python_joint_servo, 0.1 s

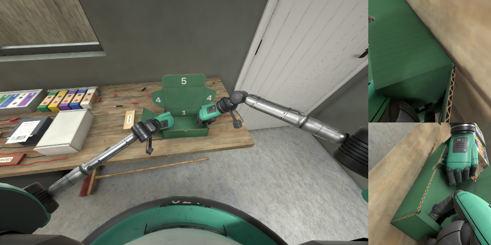R joints 57 46 -73 92 91 -52 -62, 476 -96 31, 19 0 -98, -5 100 0, 3, tips 14 33 124, 22 51 123, 7 51 123, -11 49 63, -21 41 51. L joints 17 38 -44 107 8 -34 -41, 519 111 19, 81 24 -54, -22 97 11, 0, tips 16 -35 107, 20 -50 106, 7 -45 63, -10 -44 56, -22 -42 51. Torso joints 334. Base. Head 1 50. Camera 95 1 533, 61 1 -79, 2 -100 0
right.servo_j([0.994, 0.794, -1.268, 1.612, 1.589, -0.906, -1.085])
right.gripper.move(0.003)
right.move_thumb(0.014, 0.033, 0.124)
right.move_index(0.022, 0.051, 0.123)
right.move_middle(0.007, 0.051, 0.123)
right.move_ring(-0.011, 0.049, 0.063)
right.move_little(-0.021, 0.041, 0.051)
left.servo_j([0.289, 0.657, -0.770, 1.861, 0.135, -0.593, -0.710])
left.gripper.move(0.000)
left.move_thumb(0.016, -0.035, 0.107)
left.move_index(0.020, -0.050, 0.106)
left.move_middle(0.007, -0.045, 0.063)
left.move_ring(-0.010, -0.044, 0.056)
left.move_little(-0.022, -0.042, 0.051)
torso.move(0.334)
base.move(0.000, 0.000, 0.000)
head.move(0.016, 0.866)

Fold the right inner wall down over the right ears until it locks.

right.servo_j([1.030, 0.716, -1.260, 1.462, 1.689, -1.047, -1.083])
right.gripper.move(0.000)
right.move_thumb(0.021, 0.077, 0.099)
right.move_index(0.021, 0.040, 0.118)
right.move_middle(0.005, 0.039, 0.115)
right.move_ring(-0.010, 0.045, 0.061)
right.move_little(-0.022, 0.041, 0.051)
left.servo_j([0.273, 0.659, -0.763, 1.845, 0.108, -0.559, -0.709])
left.move_thumb(0.021, -0.060, 0.090)
left.move_index(0.024, -0.031, 0.092)
left.move_ring(-0.010, -0.043, 0.056)
left.move_little(-0.021, -0.042, 0.051)
head.move(0.017, 0.864)
